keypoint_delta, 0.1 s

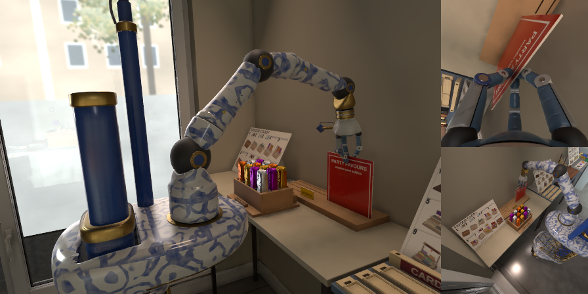R 452 231 932, 13 99 5, 91 -14 38, 3, tips 0 -12 148, 7 5 148, -7 4 148. Base. Camera 449, -1 18 98, 100 5 0

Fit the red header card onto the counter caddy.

R500499500504500502496502498t500518490i482489486m519488485 B500500500
